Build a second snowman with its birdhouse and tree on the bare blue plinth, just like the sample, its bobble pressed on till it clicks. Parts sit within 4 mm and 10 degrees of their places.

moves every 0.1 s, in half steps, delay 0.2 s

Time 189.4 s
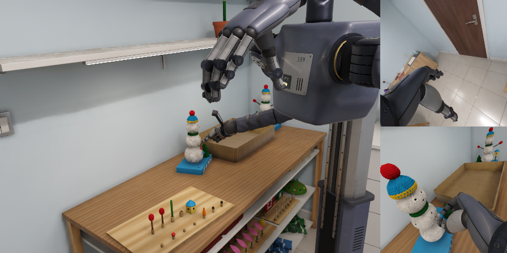C518 R513642635426563525532500595001t515535624i516559625m507544565r490542558l478541553e610586570 L520522366500600500595500532096t515512623i521394624m504394625r487393622l472396602e602521346

R493504504t501506498i501494498
Rt500504499i500495499m499500501r500500501l501499501
Rt500503499i500496499m499499503r500500502l501499502
Rt500503499i500497499m500499504r500499503l500499503
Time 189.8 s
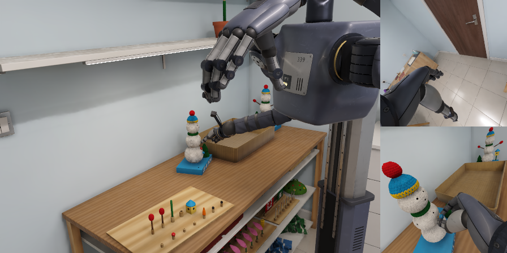C518 R511643635426562526532499595002t516535624i516560625m507545563r490542557l478542551e608587570 L520522366500600500595500532096t515512623i521394624m504394625r487393622l472396602e602521346

Rt500502499i500498499m500500504r500499503l500499503
R498500501m500500504r500499503l500499503
R494502502i500497499r500499503
R492502502t500506499i501493498m500500501r500500501
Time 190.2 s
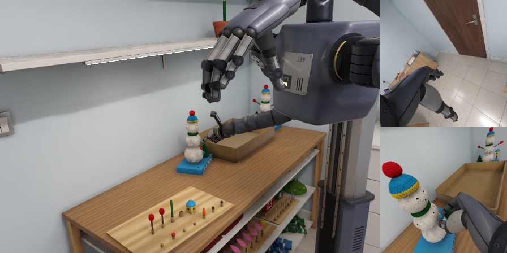C518 R511642635426562526532499595003t515535624i515560625m506544568r490541560l478540555e608587570 L520522366500600500595500532096t515512623i521394624m504394625r487393622l472396602e602521346

R490502503t501509498i502491497m500500498r499501498l500501498
R490504503t500507498i501493498r500500498l500500498
Rt500502499i500498499m500500499r500499500l501500500
R498502501t500499500i499502500m500500502r500500502l500500501
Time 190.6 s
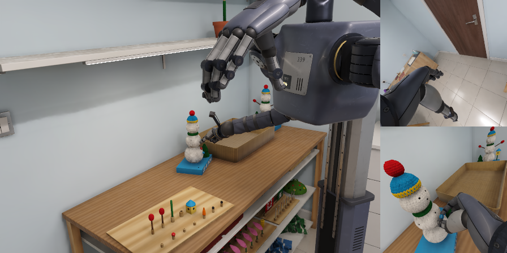C518 R509643636426562525532499595002t515535624i516560625m506544568r490541561l478540555e606588570 L520522366500600500595500532096t515512623i521394624m504394625r487393622l472396602e602521346

R498500501t500497500i499503500r500500502
Rt500496500i499504500m500500501r500500501l500500501
Rt501496500i500504500
Rt500496500m500500501r500500501
